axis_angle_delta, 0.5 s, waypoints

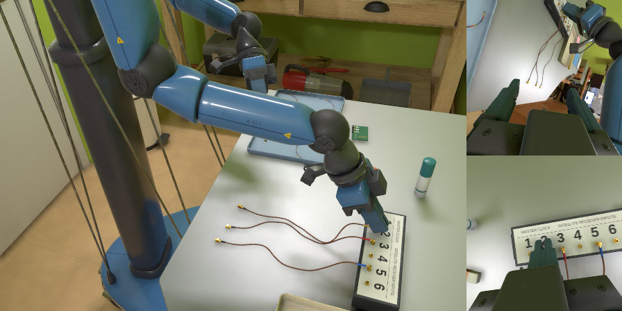R 524 -273 838, 50 -10 -86, -19 -98 0, 4. L 287 -69 931, 25 -80 -55, 4 -56 83, 80. Camera 375 -825 1456, -16 75 -64, 99 16 -6

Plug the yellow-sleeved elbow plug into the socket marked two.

right position: 0.0 0.1 -0.2; rotation: 0.41 0.91 0.03 0.9; gripper: 0.0
left position: 0.1 0.0 0.0; rotation: -0.03 0.95 0.30 0.1
